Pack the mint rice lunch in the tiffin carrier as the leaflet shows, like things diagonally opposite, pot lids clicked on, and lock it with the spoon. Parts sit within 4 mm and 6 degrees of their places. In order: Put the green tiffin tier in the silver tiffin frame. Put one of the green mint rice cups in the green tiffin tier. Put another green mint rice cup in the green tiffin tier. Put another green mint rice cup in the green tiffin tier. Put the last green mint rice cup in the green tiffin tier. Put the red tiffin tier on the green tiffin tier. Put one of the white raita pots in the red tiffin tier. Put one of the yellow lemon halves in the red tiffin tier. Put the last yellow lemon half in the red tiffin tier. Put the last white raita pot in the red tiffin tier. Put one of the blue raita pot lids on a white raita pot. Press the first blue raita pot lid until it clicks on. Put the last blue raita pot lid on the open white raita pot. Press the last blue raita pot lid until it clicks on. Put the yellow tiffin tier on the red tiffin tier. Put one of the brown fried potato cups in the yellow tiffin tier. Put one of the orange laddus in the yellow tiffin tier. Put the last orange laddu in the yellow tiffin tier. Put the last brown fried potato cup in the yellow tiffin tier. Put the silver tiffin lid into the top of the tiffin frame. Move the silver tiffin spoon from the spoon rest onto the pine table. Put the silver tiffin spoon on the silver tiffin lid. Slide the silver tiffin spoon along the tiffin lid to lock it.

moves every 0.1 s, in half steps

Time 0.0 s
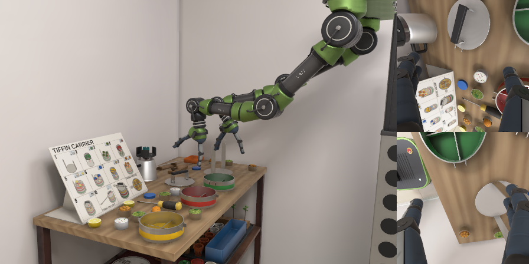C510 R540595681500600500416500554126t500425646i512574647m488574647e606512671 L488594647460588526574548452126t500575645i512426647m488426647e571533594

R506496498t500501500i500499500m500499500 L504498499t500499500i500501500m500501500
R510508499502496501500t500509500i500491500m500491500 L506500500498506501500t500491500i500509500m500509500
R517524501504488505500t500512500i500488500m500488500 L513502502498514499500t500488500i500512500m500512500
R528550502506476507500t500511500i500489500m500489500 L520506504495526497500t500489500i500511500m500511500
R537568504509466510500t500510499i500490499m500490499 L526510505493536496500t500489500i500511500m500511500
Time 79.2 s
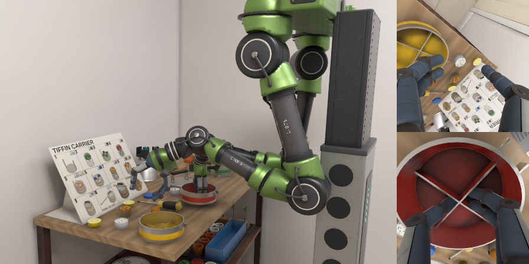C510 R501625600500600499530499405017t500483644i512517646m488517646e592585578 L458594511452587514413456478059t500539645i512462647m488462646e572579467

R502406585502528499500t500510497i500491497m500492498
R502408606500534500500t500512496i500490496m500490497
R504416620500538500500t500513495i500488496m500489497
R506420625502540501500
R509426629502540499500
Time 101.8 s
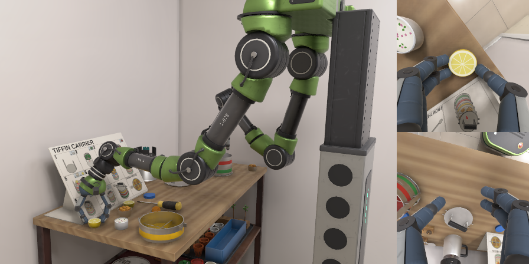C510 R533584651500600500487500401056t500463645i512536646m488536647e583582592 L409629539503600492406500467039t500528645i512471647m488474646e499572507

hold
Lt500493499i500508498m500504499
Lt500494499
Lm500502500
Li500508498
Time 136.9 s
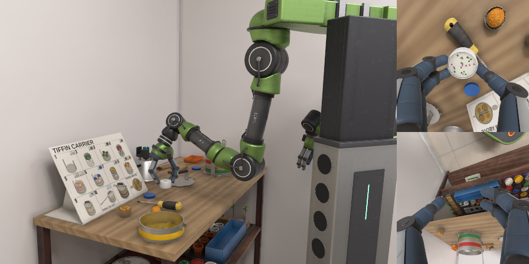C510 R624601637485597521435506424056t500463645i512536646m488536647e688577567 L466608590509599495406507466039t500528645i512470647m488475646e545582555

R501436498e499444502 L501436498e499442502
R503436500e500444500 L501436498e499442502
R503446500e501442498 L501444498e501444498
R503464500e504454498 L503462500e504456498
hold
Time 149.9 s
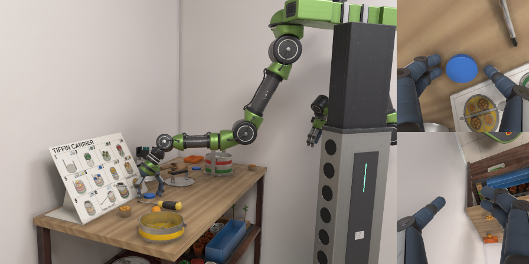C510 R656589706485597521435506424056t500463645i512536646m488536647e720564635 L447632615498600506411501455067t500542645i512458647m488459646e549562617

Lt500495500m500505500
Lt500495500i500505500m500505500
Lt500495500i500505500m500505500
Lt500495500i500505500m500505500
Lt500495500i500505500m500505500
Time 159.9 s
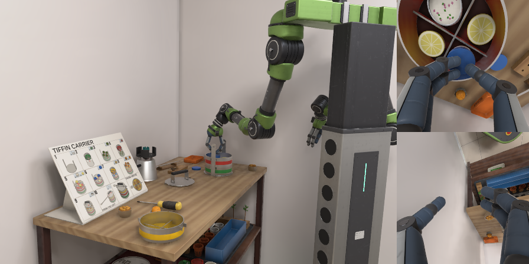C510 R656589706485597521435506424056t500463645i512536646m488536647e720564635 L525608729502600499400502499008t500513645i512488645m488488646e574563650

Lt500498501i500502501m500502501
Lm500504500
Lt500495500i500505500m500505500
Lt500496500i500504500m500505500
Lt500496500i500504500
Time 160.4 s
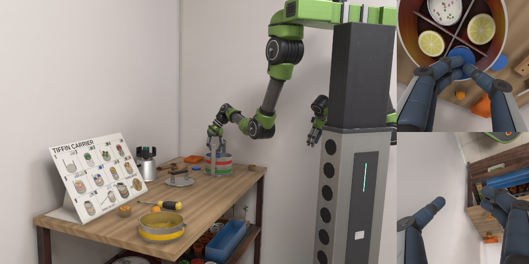C510 R656589706485597521435506424056t500463645i512536646m488536647e720564635 L525608729502600500400502499000t500508645i512493646m488494647e574563650

L501500498t500497499i500502499m500502499
L501506498t500488494i500509496m500510495
L501514498t500478486i500517491m500518490
L501518498t500476485i500519490m500520489
L501518498t500484491i500513494m500514493
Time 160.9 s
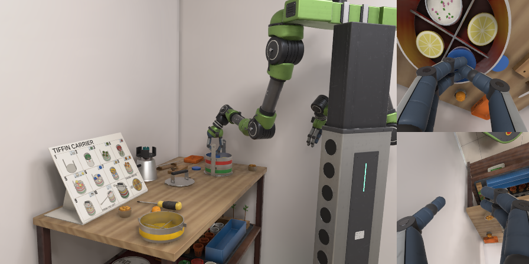C510 R656589706485597521435506424056t500463645i512536646m488536647e720564635 L525610729502600500400502499000t500500642i512498644m488499644e574563650

L506516499t500492496i500507497m500508497
L511518498t500499499i500502499m500502499
L514526498t500504502i500497502m500497502
L515536493t500492496i500505498m500505498
L512546491t500481488i500514493m500514492
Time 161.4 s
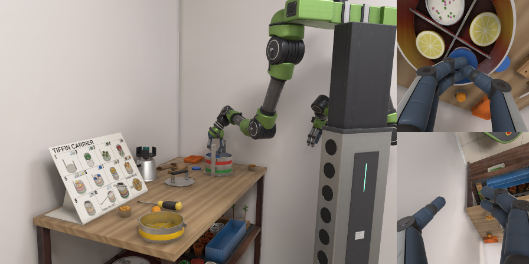C510 R656589706485597521435506424056t500463645i512536646m488536647e720564635 L526611730500600501400500499000t500503642i512498644m488499644e574563650

L511556488t500474483i500519489m500519489
L508556489t500476484
Lt500477486
L503550490t500480488i500515493
L503548490
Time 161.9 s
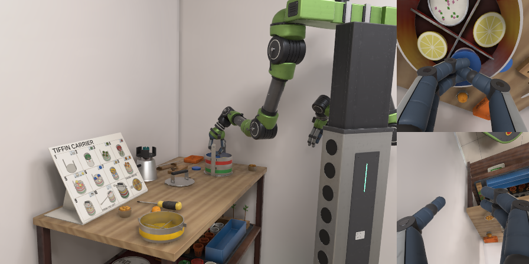C510 R657589705485597521435506424056t500463645i512536646m488536647e720564635 L527612730500600501400500499000t500498639i512502641m488503641e575563649

L502536491
L499520494
L500506497
L498492499
L498476499
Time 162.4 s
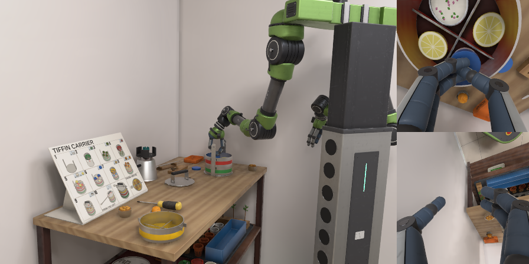C510 R656589706485597521435506424056t500463645i512536646m488536647e720564635 L527611730501600499400501499000t500498640i512502642m488503642e575564650

L498462499
L500462497m500516491
hold
hold
hold
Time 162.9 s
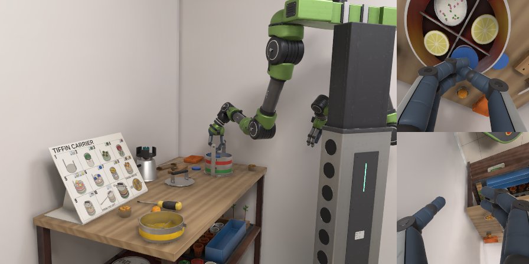C510 R656589706485597521435506424056t500463645i512536646m488536647e720564635 L527606729502600500400502499000t500498640i512501642m488503642e575563650

L500498500t500480486
hold
L501492498t500486490i500510494m500511494
L502482497t500506500i500492501m500491501
L501474498t500526504i500474504m500472504
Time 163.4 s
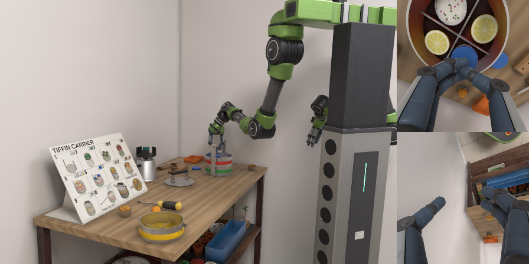C510 R656589706485597521435506424056t500463645i512536646m488536647e720564635 L527605729502600500400502499000t500500640i512498642m488499643e574563650

L501470498t500532505i500468504m500473504
L500476500t500532505m500475504
L501486498m500484501
hold
Lt500502500m500495500
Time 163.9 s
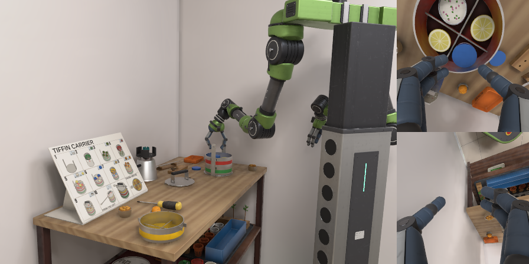C510 R656589706485597521435506424056t500463645i512536646m488536647e720564635 L527601730502600500400502499047t500533645i512469647m488469647e574563651

hold
Lt500499501
L501496498i500501500m500501500
L499480494
L498458493
L497432490500502497500
L499416492t500505500i500495500m500495500
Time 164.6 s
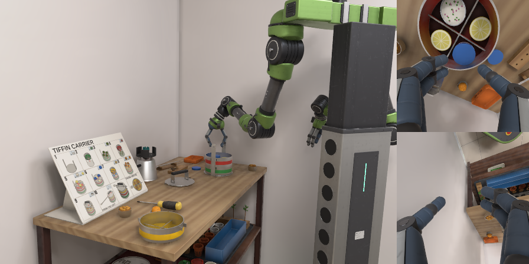C510 R656589706485597521435506424056t500463645i512536646m488536647e720564635 L526596729502600500400502499046t500533646i512469647m488469647e574563652

L501408496t500510500i500490500m500490500
L503410502500500500500t500509500
L504424505500498503500
L504442505
L503464502
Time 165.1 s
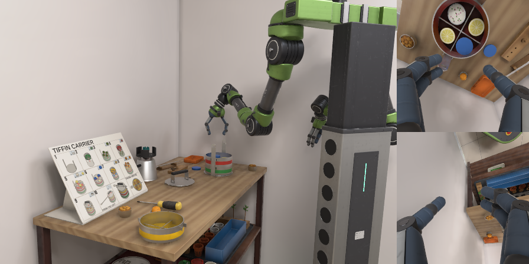C510 R656589706485597521435506424056t500463645i512536646m488536647e720564635 L527580729502600500400502499065t500542646i512460647m488460647e572560657

hold
L501494498
hold
hold
B500500501
B501500507
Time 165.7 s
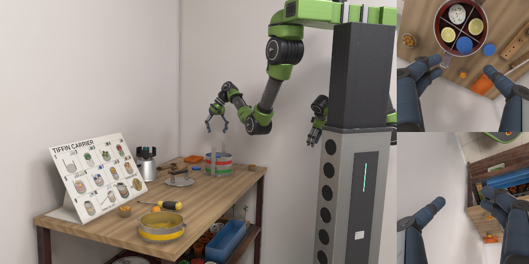C510 R656589706485597521435506424056t500463645i512536646m488536647e720564635 L527578730501600500400501499065t500542646i512459647m488460647e572559658

B503500517
B505500530
B507500541
B509500552
B511500561
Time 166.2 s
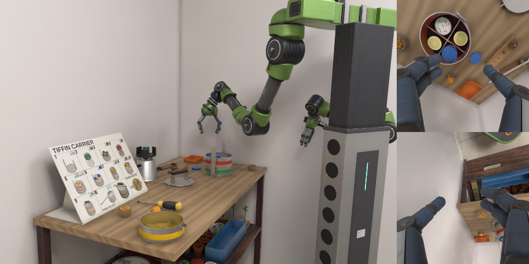C510 R645589709483597519444506417056t500463645i512536646m488536647e716564646 L514578718501600500401501488066t500542646i512459647m488460647e566559652

B512501569
B513501575
B514501580
B514501582
B514501583
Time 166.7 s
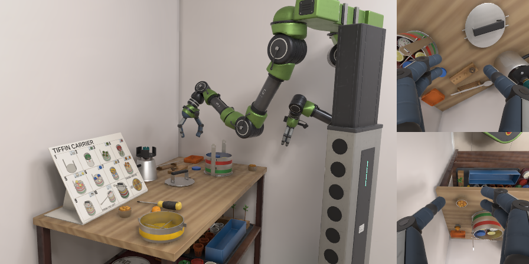C510 R617589711478597514468506406056t500463645i512536646m488536647e703564669 L488578685502600500408502462066t500542646i512459647m488460647e557559635

B514501582
B513500579
B512500574
B511500567
R504498499 B511501559
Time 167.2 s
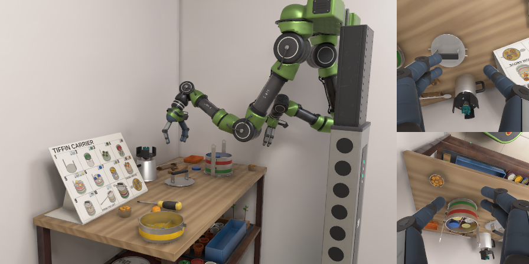C510 R589589706475597507495506400056t500463645i512536646m488536647e684564688 L473578645502600501421502438066t500542646i512459647m488460647e553559616

B509501549
B507500539
B504500527
B502500515
hold
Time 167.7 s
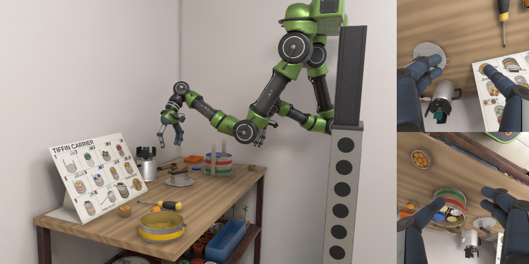C510 R577589700475597504507506400056t500463645i512536646m488536647e673564695 L469578626501600501430502429066t500542646i512459647m488460647e552560607

hold
hold
hold
hold
hold
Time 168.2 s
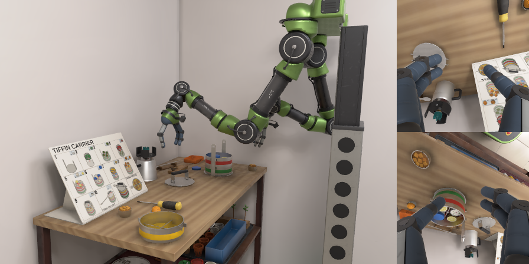C510 R577589701475597504507506400056t500463645i512536646m488536647e673564695 L469578626501600501430502429066t500542646i512459647m488460647e552559607

hold
hold
R479502509500498498500t500494500i500506500m500506500
R451506522499498494500
R413510538499496492500
R388512548498496488500m500503500
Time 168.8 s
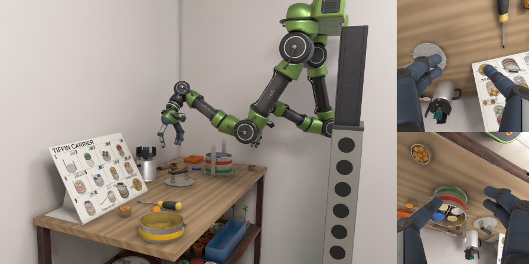C510 R571590703477597503509506401066t500458645i512541646m488541647e666567691 L470577626501600501430501429066t500542646i512459647m488460647e552559607

R373510554500494488500
R367508557500494488500
R367506557500494490500
R367506557498494490500
R367506557498494490500
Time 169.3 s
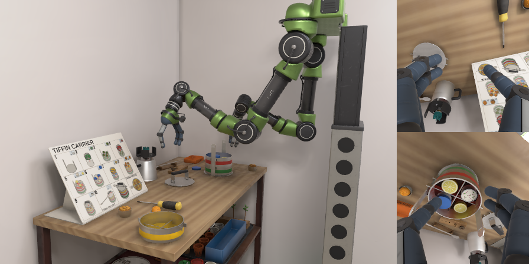C510 R544592715486599502513504401067t500457645i512542646m488542647e634571689 L469578626501600501430501429066t500542646i512459647m488460647e552560607

R365508555498492490500
R364512553500492490500
R366518551500492490500
R368526551500490490500
R370536548500490490500
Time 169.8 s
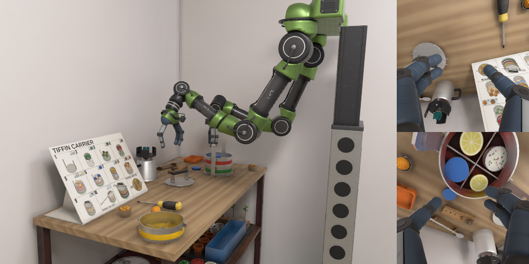C510 R517596726494600500519501402067t500457645i512542646m488542647e605564695 L469578626501600501430501429066t500542646i512459647m488460647e552560607

R380552547500488490500
R395568540500486490500
R424592534500484490500
R453606525500482490500
R484602515503486491500
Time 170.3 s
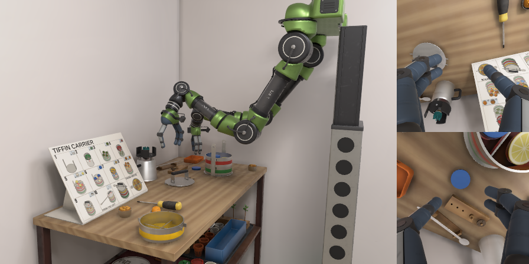C510 R497610735503600500529499404067t500457645i512542646m488542647e585553700 L469578626501600501430502429066t500542646i512459647m488460647e552560607

R503584508501488494500
R510552500
R510526498
hold
hold
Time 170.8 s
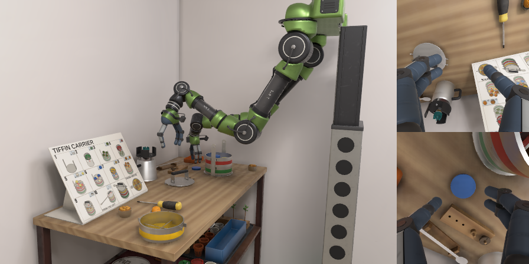C510 R497621736506600500533498406067t500457645i512542646m488542647e583551701 L469578626501600501430502429066t500542646i512459647m488460647e552560607

hold
R502498500
R502508500
R502524500502500502500
R502538500
R504546499
